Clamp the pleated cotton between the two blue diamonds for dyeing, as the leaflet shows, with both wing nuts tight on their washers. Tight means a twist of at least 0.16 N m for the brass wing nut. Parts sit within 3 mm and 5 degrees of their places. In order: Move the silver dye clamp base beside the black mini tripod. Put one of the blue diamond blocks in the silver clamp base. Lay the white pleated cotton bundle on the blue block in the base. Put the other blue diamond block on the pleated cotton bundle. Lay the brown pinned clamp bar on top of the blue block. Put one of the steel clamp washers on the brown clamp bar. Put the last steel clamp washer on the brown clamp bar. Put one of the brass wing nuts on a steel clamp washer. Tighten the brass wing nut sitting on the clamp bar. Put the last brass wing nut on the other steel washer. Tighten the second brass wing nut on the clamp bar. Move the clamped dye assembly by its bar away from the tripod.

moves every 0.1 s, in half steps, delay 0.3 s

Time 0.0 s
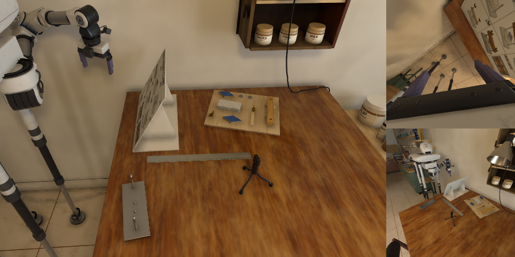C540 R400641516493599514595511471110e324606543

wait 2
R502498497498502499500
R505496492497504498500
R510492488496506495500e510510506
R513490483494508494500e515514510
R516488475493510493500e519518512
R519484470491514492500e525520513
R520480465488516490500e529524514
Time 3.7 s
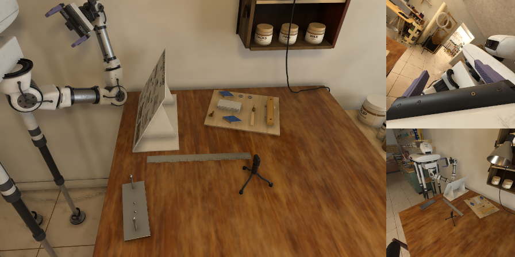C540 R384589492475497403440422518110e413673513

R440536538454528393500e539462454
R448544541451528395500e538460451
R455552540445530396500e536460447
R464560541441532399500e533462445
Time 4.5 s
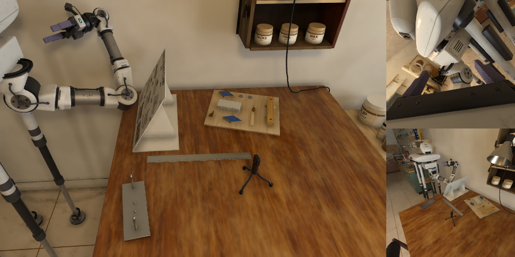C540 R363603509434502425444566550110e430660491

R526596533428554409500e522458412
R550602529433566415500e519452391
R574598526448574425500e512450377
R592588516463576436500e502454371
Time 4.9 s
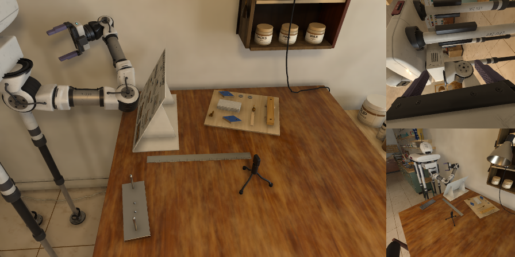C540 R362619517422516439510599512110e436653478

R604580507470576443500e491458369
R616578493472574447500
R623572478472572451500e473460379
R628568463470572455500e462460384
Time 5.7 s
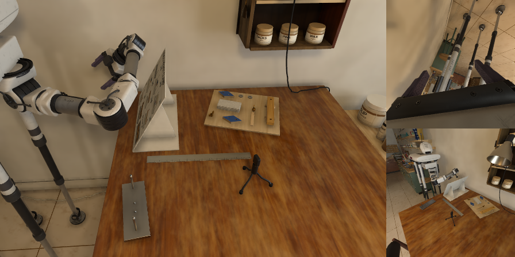C540 R401654517425566502538545420110e433635429

R614544392469566466500e433466415
R604538381470562469500e431466423
R592532374471560472500e430466432
R581526369472558473500e428468438
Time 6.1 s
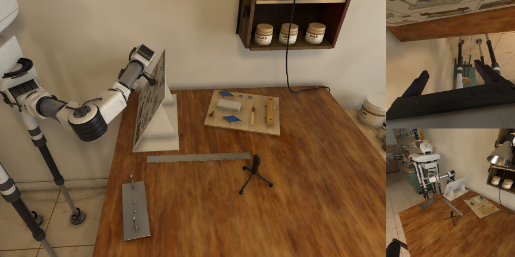C540 R426665500450585516501519402110e421628409

R570520364473556476500e428472445
R557516361475552477500e428472452
R548512360473550478500e430474458
R539508364475546479500
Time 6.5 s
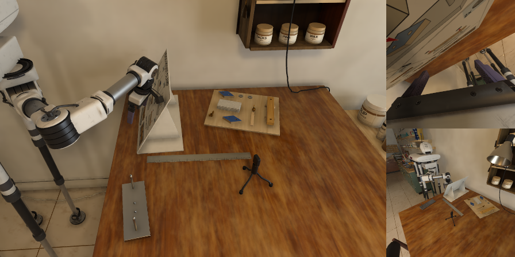C540 R445672474475596513461503408110e407621394

R527504368476544482500
R519502373476540482500
R511500379477538483500
R504498386481534485500e445484482
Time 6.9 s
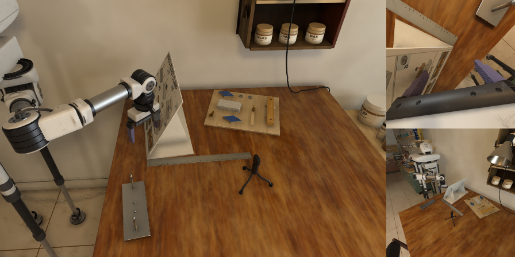C540 R456674442495600500428496430110e389615384

R498494395483530487500e449488484
R495494404481528488500e455486488
R493494415483526489500
R492492424486522491500
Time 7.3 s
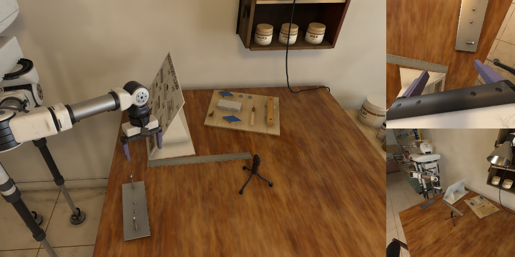C540 R457674418503599485412496452110e377611380

R489492431488518492500
R489494443490516494500
R490496456492512495500
R492496464493510496500
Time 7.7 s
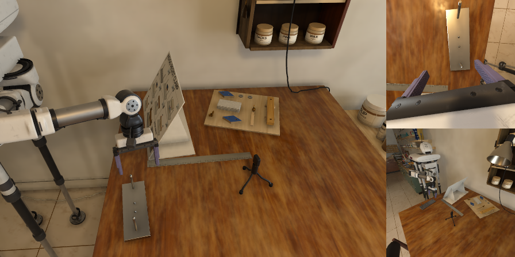C540 R456673402506597475406498467110e371609378

R493496474495508497500
R496498483
hold
hold
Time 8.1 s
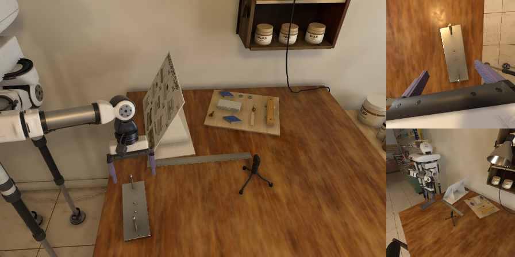C540 R454672392508595468403500476110e366608378

hold
R500508500498500499492
R500518500
R499538502
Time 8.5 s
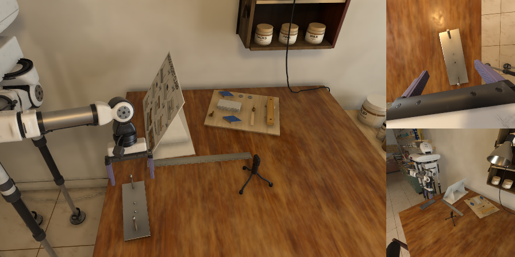C540 R453671390508594467402500478110e365607377

R499554502
R500564500
R502560501
R500546500
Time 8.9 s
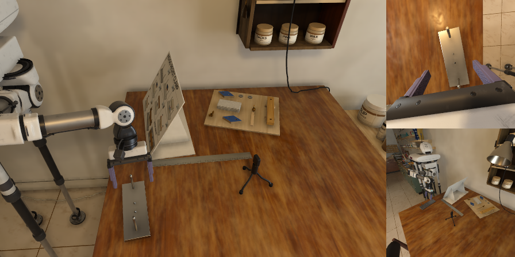C540 R453677390508594466402500478102e365609377

R499530502
R500514500
hold
R500500500
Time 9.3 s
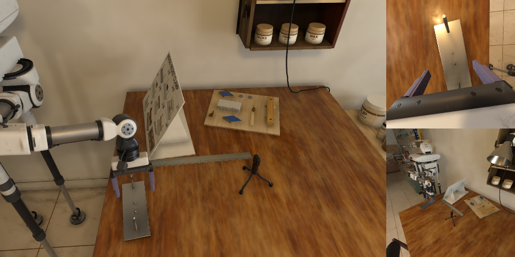C540 R453688390508594466402500478102e367614376

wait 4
R498502489
R496508476499502502500
R493524470
R494538472
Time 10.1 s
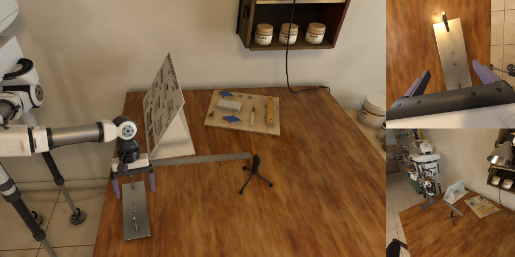C540 R453689390508594466402500478102e367615376

R496546483
R500542493
R500536500
R500528500
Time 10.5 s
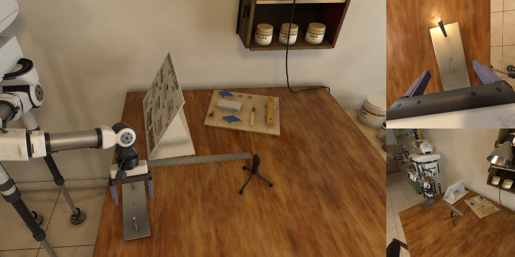C540 R452694384507594466402499479102e366619374

hold
R500504500
hold
R500500500502500501460
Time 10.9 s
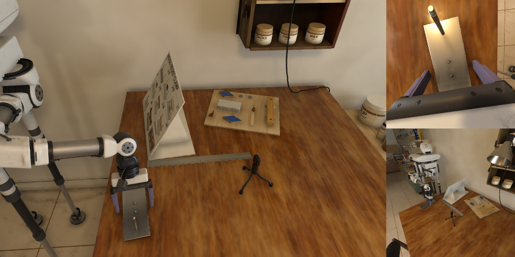C540 R452701384507594466402499479102e367621374

R500500500502502501460
R500500500500502500460
hold
hold
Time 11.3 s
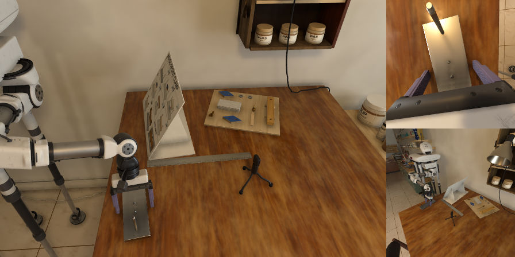C540 R452701384506594466402499479102e367622374

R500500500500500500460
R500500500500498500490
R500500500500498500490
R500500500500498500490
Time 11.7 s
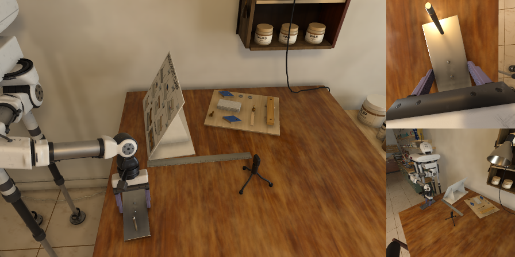C540 R452701384506594466402499480080e367622374

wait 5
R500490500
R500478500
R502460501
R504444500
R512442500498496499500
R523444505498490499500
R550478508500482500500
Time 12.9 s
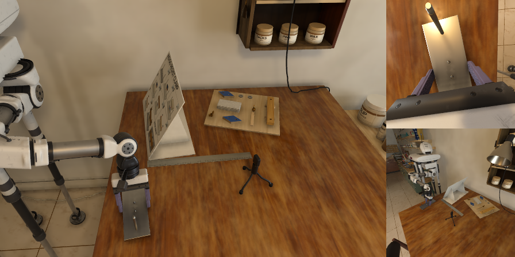C540 R452699384506594467402499479080e366621374

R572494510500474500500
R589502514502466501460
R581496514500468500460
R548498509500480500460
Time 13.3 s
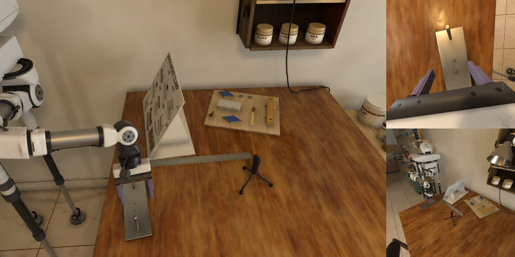C540 R459689385510594467405500470070e371617376

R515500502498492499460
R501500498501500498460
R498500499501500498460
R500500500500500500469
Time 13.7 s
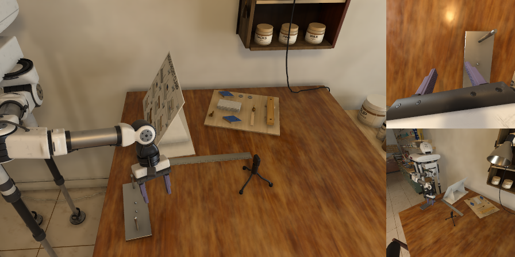C540 R472689387515594469411499454060e379618378

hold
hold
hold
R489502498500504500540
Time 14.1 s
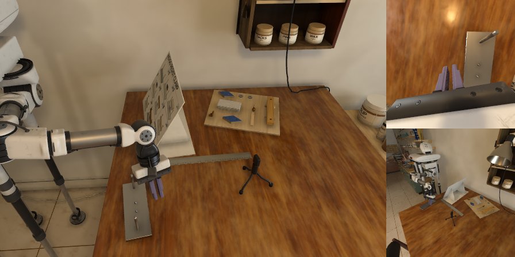C540 R472689387515594470412499453002e378619378

R476504497500510500540
R457506494500518500540
R440506493500522500540
R431508489500526500540
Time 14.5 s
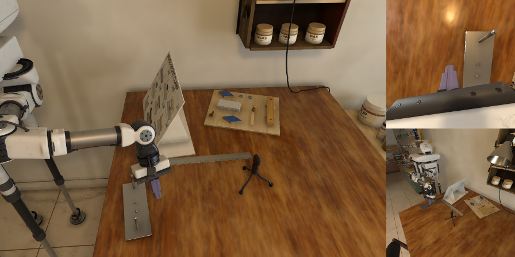C540 R471689387515594469411499455000e378618378

R433508490501526498540
R448508493500522500540
R465504495500514500540
R483502496500506500532
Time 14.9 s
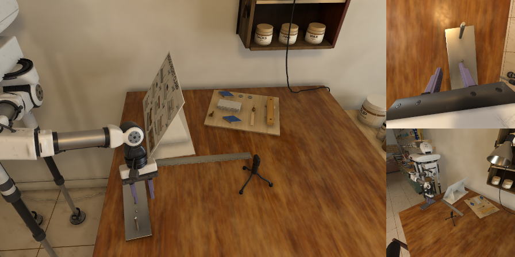C540 R459690385510594467405500470048e371617376

hold
hold
hold
hold
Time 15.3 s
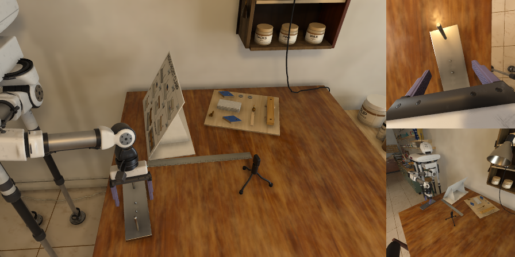C540 R453691384508594466402501478101e365616375

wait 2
R500512500
R500526500502500501500
R500538500
R500540500
R499536502
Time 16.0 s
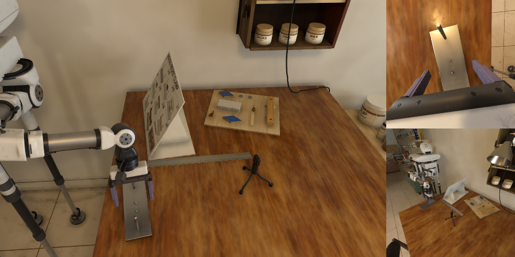C540 R453692384508594466402500478101e365617375

R502526501
R500514500
R500506500
hold
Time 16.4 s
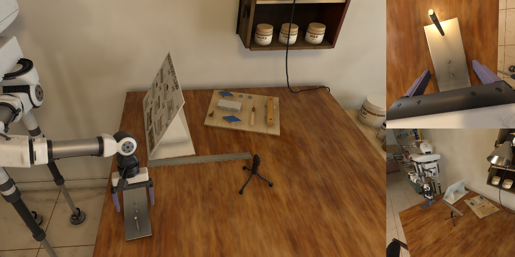C540 R452700384507594467402500478101e367621374

hold
R500500500500500500460
R500500500500500500460
R500500500500500500460
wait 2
R500500500500500500460
